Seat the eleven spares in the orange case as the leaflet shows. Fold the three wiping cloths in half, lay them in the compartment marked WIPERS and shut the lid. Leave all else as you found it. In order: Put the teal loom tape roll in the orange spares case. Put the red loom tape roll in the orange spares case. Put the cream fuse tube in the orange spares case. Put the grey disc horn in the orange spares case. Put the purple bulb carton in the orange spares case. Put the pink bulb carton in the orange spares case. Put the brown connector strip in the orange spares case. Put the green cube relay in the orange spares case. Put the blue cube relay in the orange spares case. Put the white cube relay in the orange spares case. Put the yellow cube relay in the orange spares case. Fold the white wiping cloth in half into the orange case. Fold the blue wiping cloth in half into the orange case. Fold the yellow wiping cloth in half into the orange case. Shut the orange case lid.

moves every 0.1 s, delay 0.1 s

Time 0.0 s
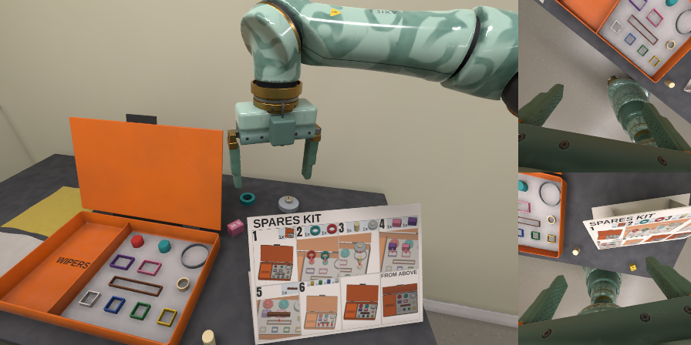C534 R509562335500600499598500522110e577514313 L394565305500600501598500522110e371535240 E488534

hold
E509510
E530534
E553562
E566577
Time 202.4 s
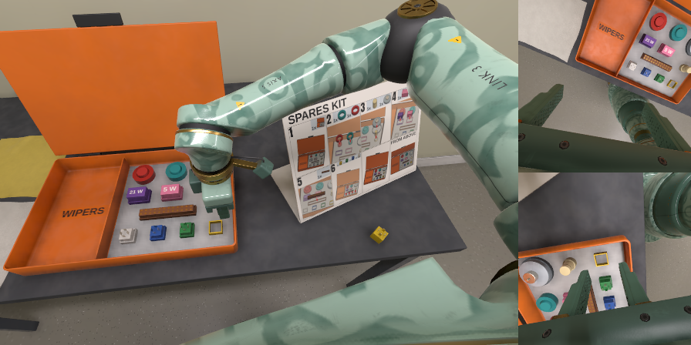C555 R485618311500600500517500402040e551540329 L388558299500600500595500530110e371521230 E483554

R501500499
R507500498500498500500
R514500496500496500500
R521501493500495500500
R528502491500493500500
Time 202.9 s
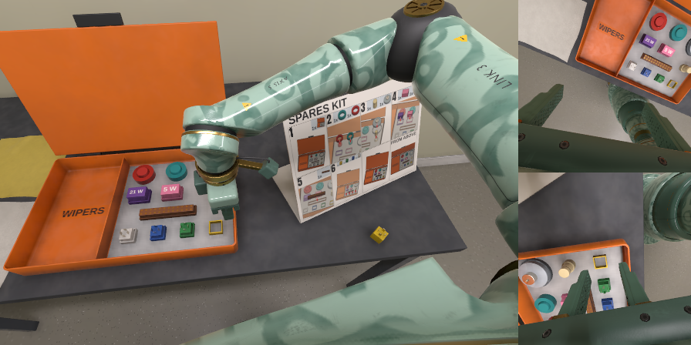C555 R488618310500600500520500402040e554540329 L388558299500600500595500530110e371521230 E483554

R536502489500491500500
R543503488500489500500
R546504488500488499500
R545505489500489499503
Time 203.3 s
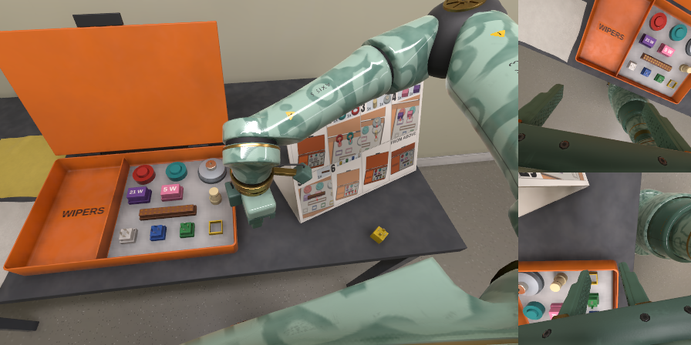C555 R503619305499600500533501406040e567538329 L388558299500600500595500530110e371521230 E483554

R545505490500489500500
R546505492500488499503
R546506493500488499500
R546508493499489499500
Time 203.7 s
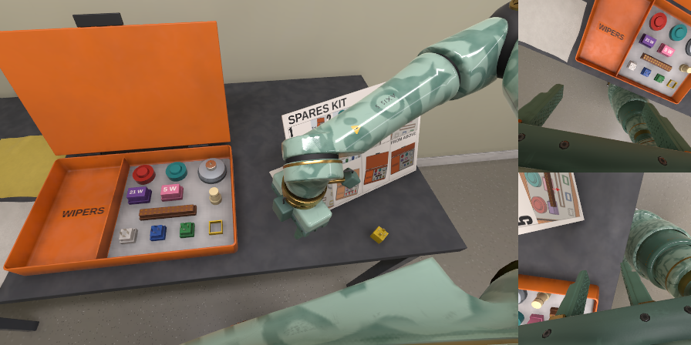C555 R523621301499600501550501413044e585537326 L388558299500600500595500530110e371521230 E483554

R545509495499489499500e547502477
R545510499500488499503e553511468
R545512502500490500500e556516458
R545513502500493500500e551516452
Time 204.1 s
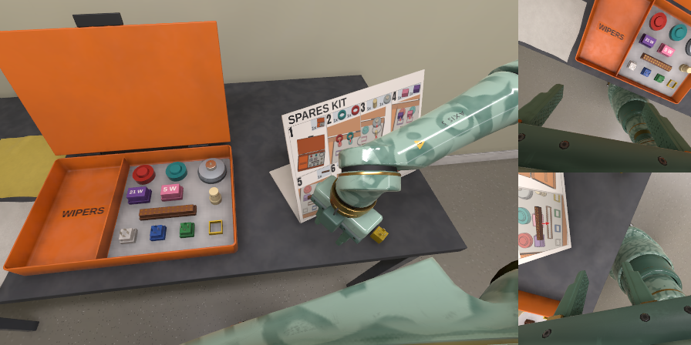C555 R543625300500600500565500424047e607538314 L388558299500600500595500530110e371521230 E483554

R544514504e544513450
R543515508501499499503e534510452
R542516512
R540517514
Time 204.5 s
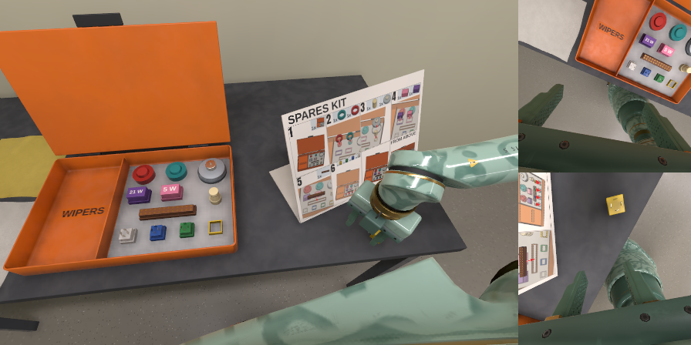C554 R563631302499600500570501428050e627544293 L388558299500600501595500530110e371521230 E483554

R534516513
R528513511
R521510508
R514507506
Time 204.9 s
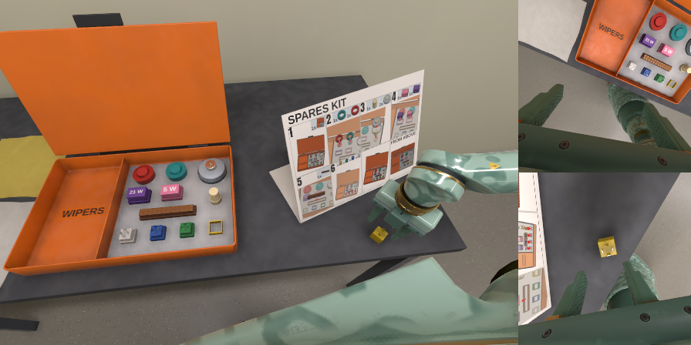C555 R578638308499600500570501428050e633544282 L388558299500600501595500530110e371521230 E483554

R507503503
R502500501
hold
hold
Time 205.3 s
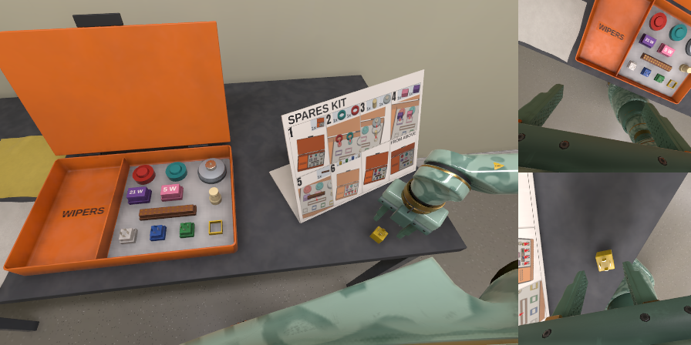C554 R582640310500600500570501428050e634544280 L388558299500600501595500530110e371521230 E483554

R500503499
R500507499
R499512499
R499515498499500500500
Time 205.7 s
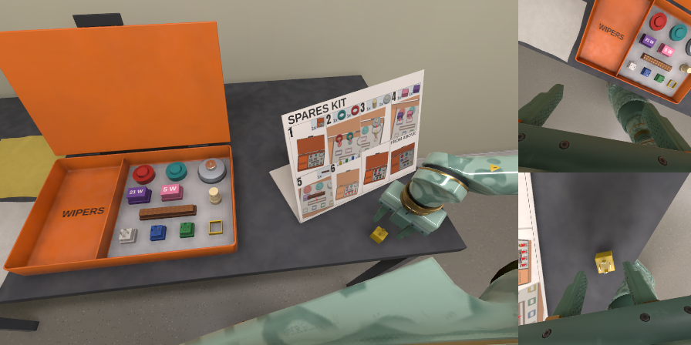C554 R582643309500600500569500428050e633544281 L388558299500600501595500530110e371521230 E483554

R499515499
R499515499
R500516499
R500515499
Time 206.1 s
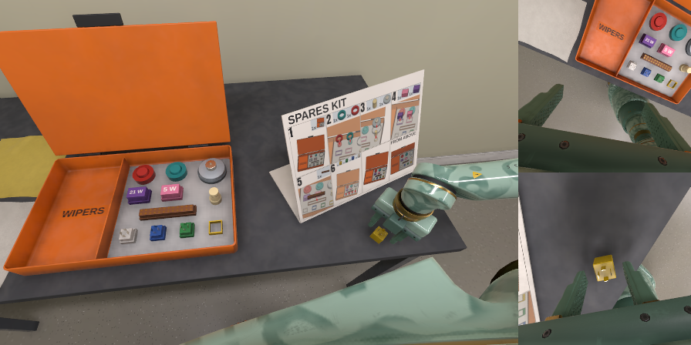C554 R581650309500600499570500428050e631546286 L388558299500600501595500530110e371521230 E483554

R500512500
R500508500
R500504500
hold
